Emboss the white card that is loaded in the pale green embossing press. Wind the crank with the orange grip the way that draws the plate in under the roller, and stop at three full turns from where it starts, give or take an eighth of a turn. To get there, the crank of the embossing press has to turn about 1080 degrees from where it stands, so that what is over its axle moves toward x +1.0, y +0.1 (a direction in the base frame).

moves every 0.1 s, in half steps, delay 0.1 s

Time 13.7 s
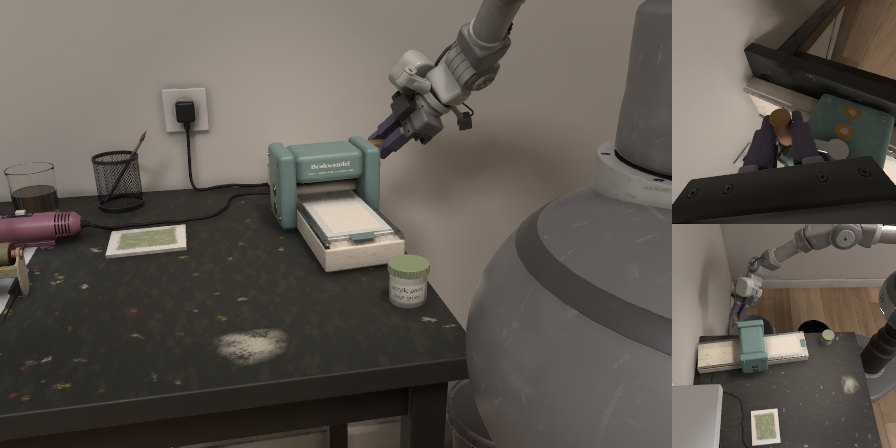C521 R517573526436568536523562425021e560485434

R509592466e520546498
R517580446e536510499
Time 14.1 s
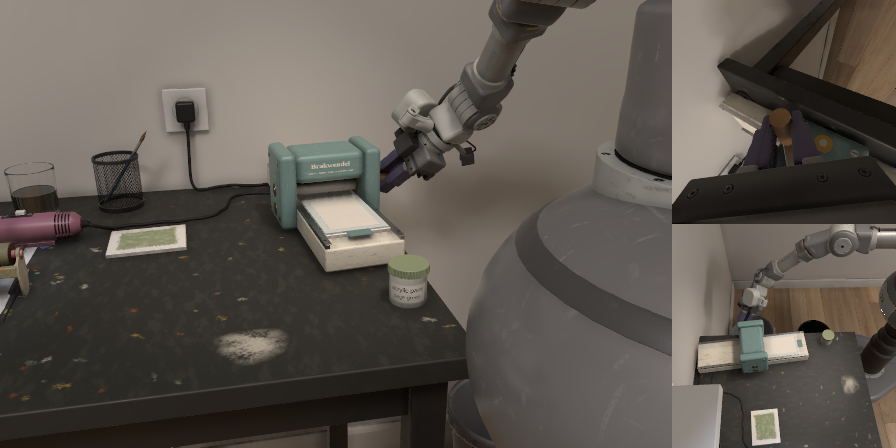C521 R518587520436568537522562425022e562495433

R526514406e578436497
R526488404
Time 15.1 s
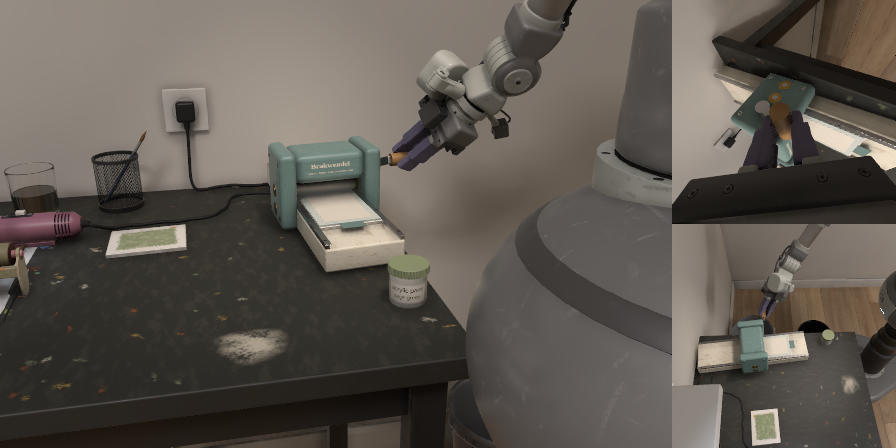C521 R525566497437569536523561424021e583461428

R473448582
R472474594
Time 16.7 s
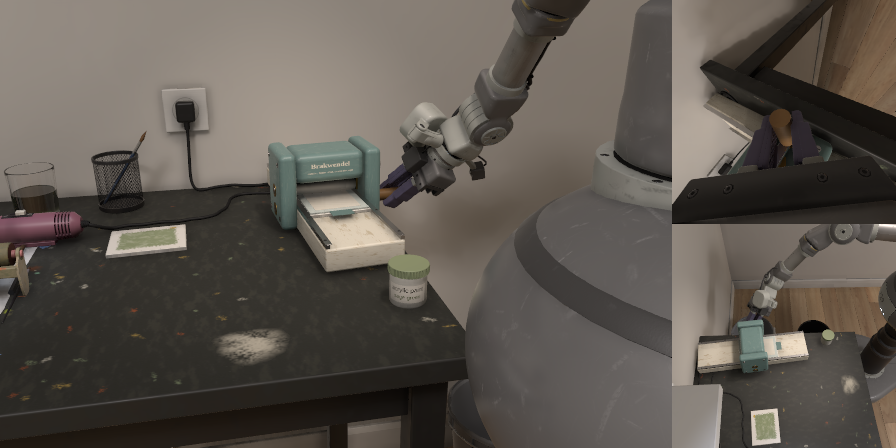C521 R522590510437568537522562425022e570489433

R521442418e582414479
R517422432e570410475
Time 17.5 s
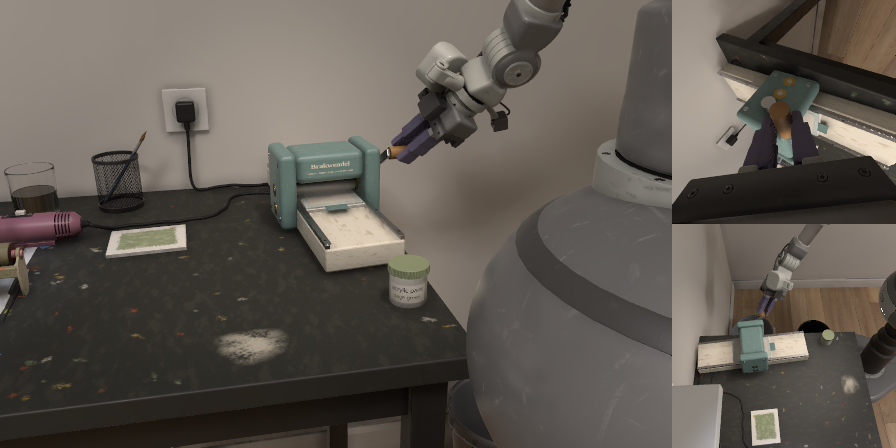C521 R525564499437569536523561424021e582460427

R472466592
R472492596
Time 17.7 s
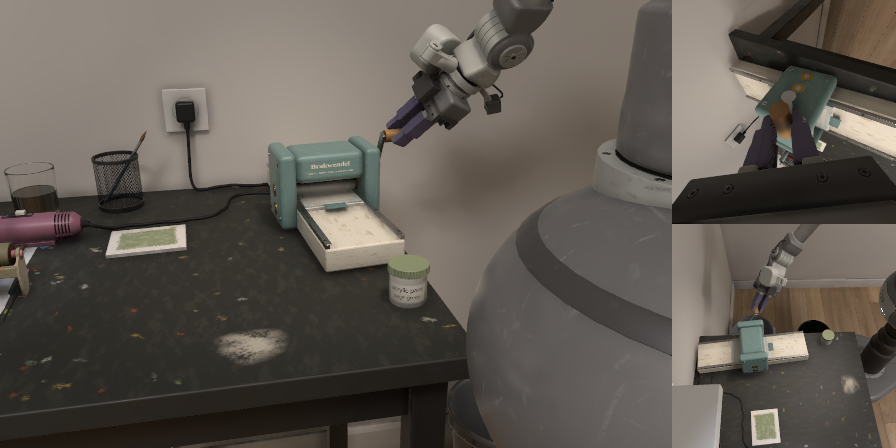C521 R523559505437569535523561424021e576457428

R472520592
R473544584
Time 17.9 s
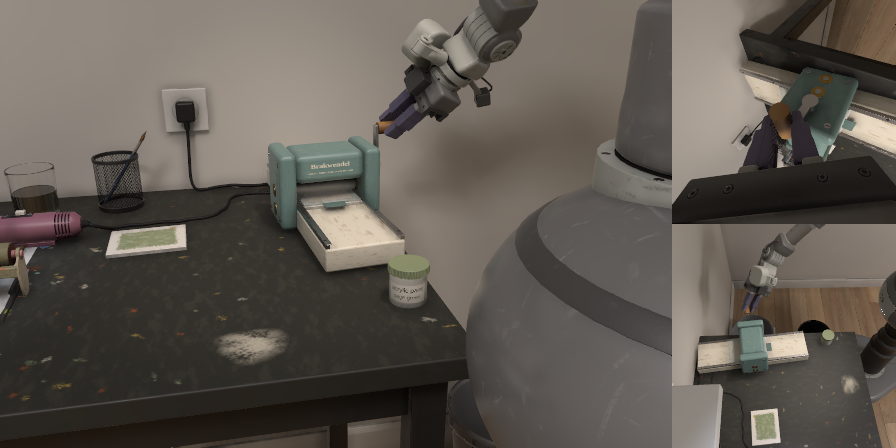C521 R520559514436569535523560424021e570461430

R479568570
R485584552
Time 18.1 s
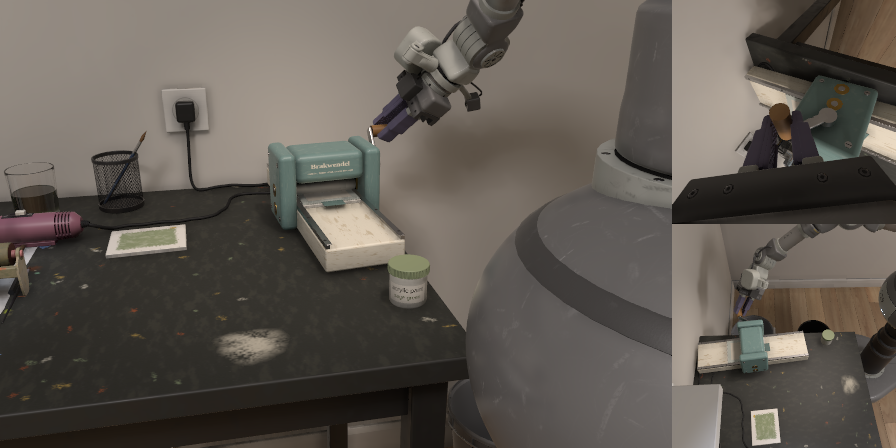C521 R518563521436569535523560424021e564470432

R491594530
R498598508e498604498
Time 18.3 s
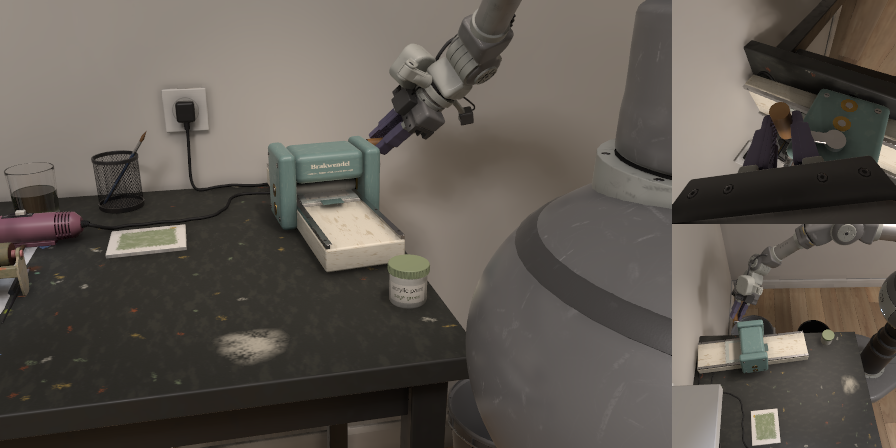C521 R517571525436569535523560424021e561481433

R504594484e514566496
R513588460
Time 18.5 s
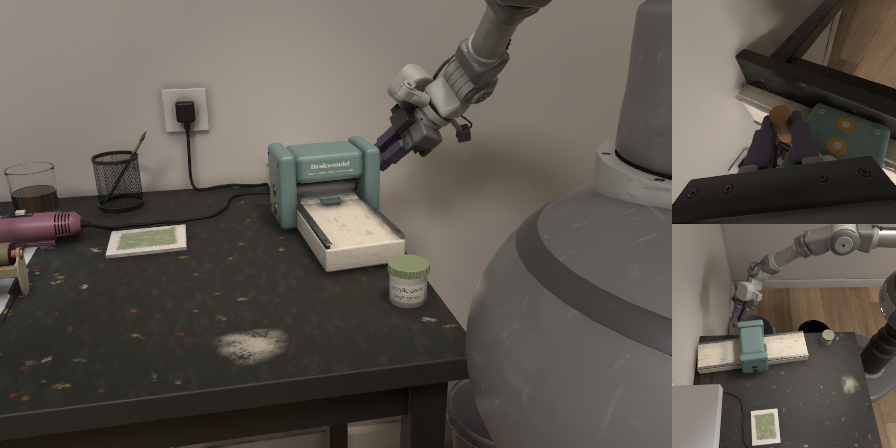C521 R517579525436568536523561424021e560491433

R519570438
R525552422
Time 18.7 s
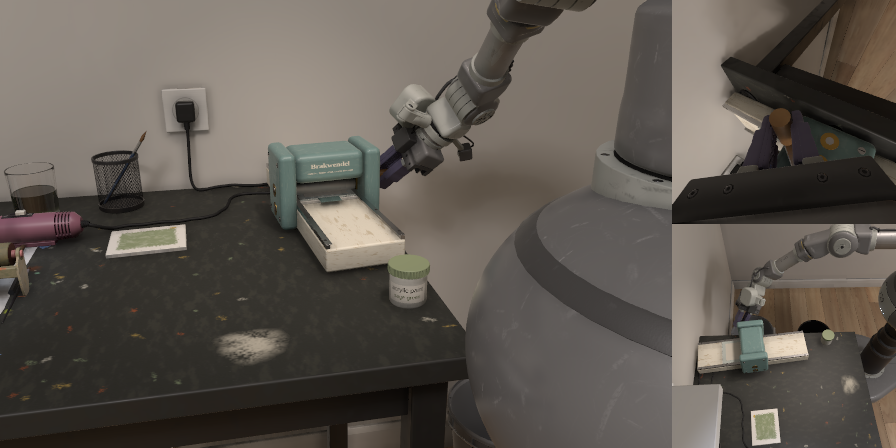C521 R518586521436568536523561424021e562495433

R527526412
R528502406
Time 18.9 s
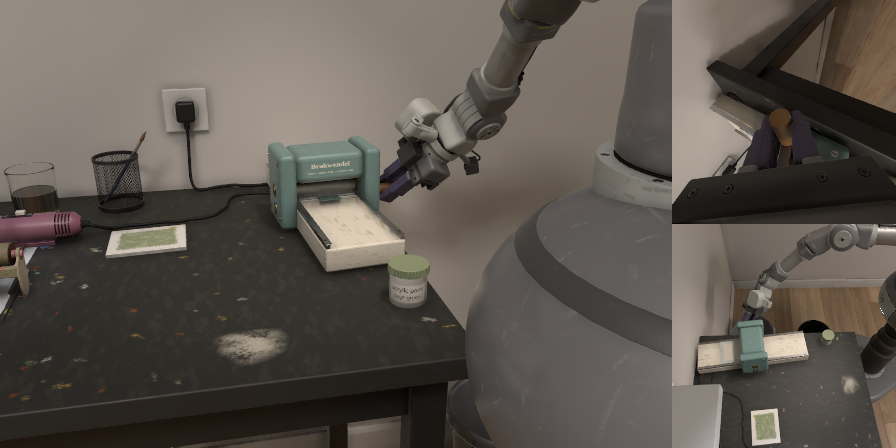C521 R520590515437568537522562425022e566493433

R526474408e594424484
R523450414
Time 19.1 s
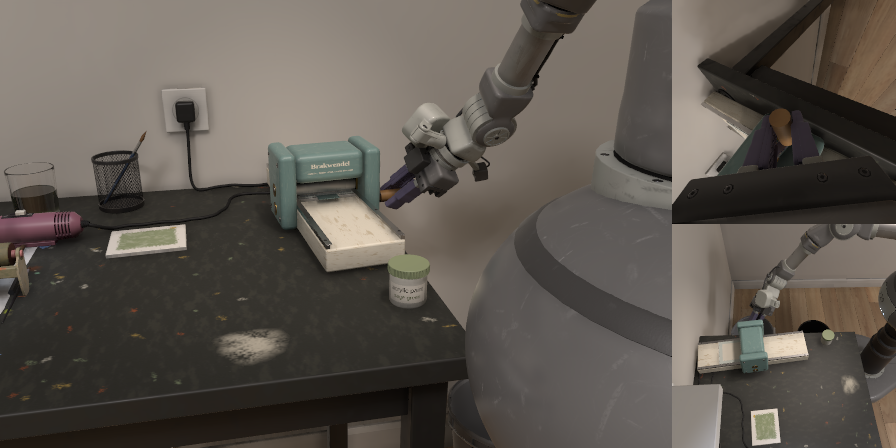C521 R523589506437568537522562425022e577484432

R519428428
R513412448
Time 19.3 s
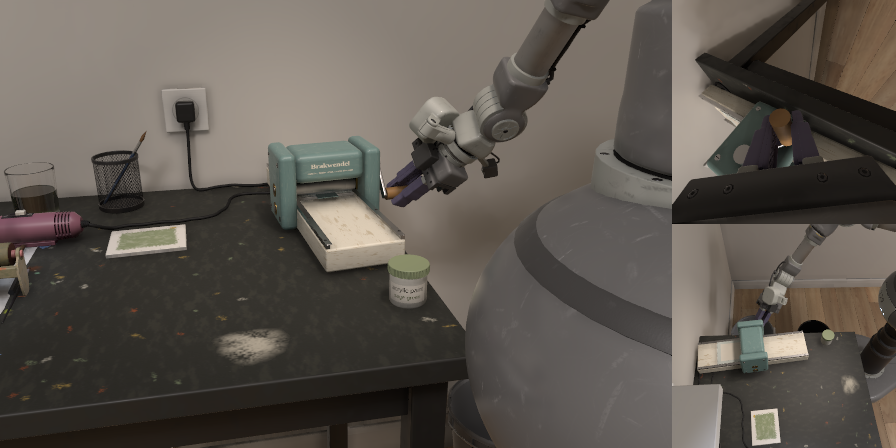C521 R524585501437568537522562425021e581480431

R506402472
R498398496
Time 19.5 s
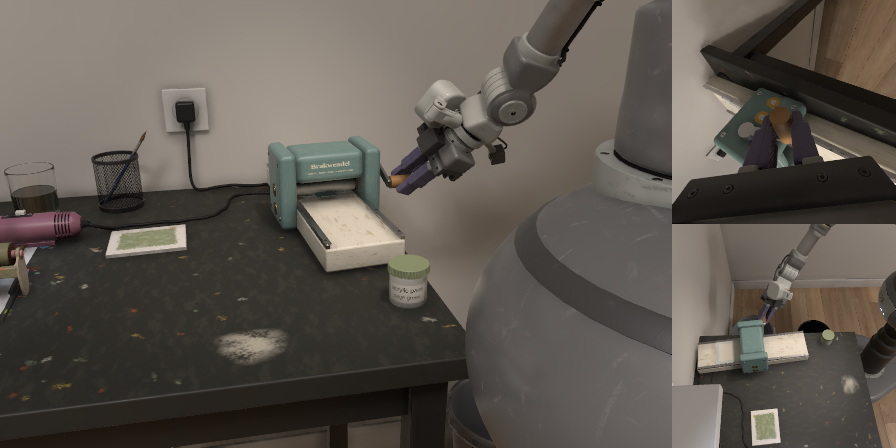C521 R526577497437568537523561424021e586473429

R490402524
R483414550
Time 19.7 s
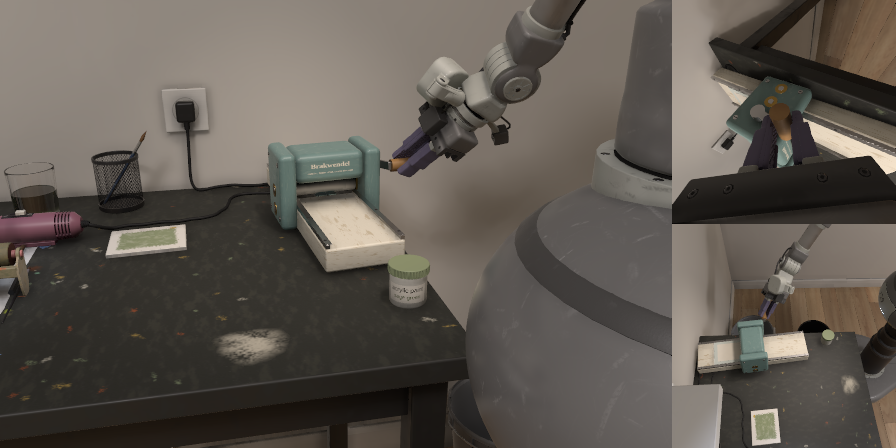C521 R526569497437569536523561424021e586464428

R477438574e440482507
R473462584
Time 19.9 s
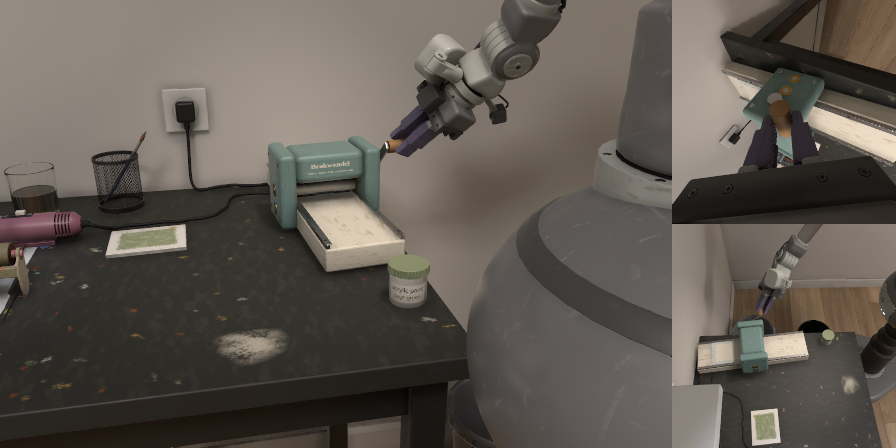C521 R524562501437569536523561424021e581458427

R479482564
hold
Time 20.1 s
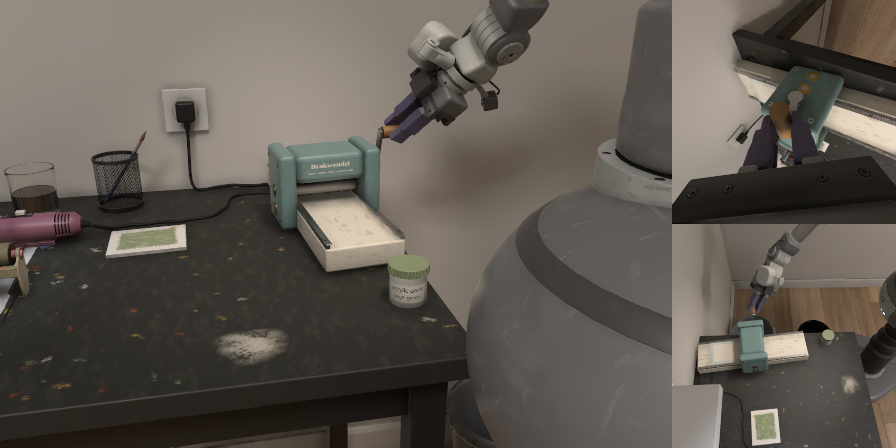C521 R522559508437569535523561424021e575458428

hold
R498498504
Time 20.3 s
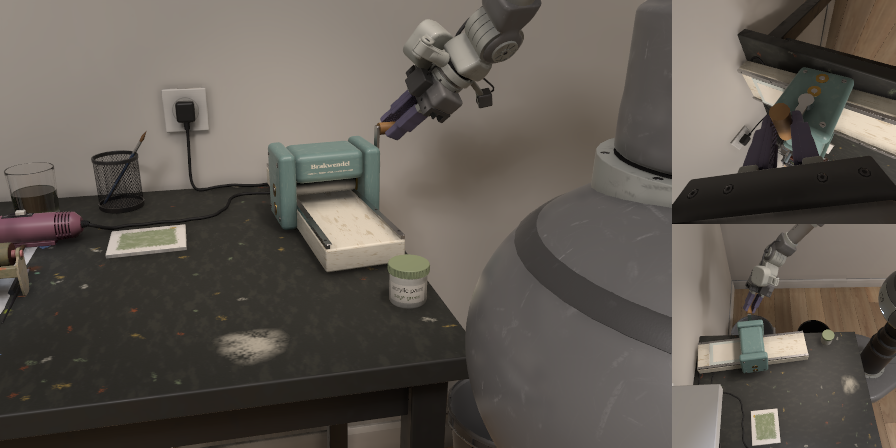C521 R521559510437569535523561424021e572460429

hold
hold
